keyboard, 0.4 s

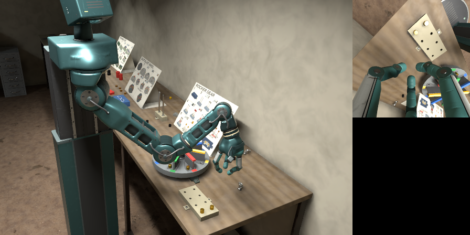R 216 696 1021, -9 99 13, -74 -15 66, 23, tips 0 -20 152, 17 10 153, -17 10 152. Base. Camera 878, 1 42 91, 100 -3 0

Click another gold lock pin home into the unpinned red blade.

> a36 f70 s45 i1 e12 j1 x1
